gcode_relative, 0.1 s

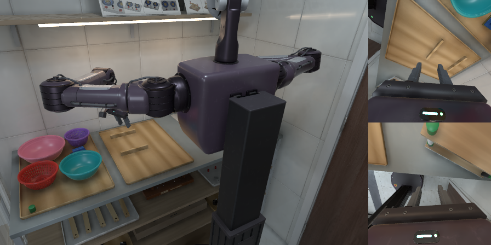R 338 -314 235, 1 -1 -100, 23 -97 1, 42. L 503 240 233, 18 -29 -94, 85 53 0, 42. Base. Camera -567 488 823, 77 -42 -48, -47 -88 2

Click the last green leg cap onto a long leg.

T1 G91 G1 X0.6 Y-1.2 Z-0.5
T2 G91 G1 X0.6 Y-1.2 Z0.0
M100 (base) -0.5 1.1 0.3
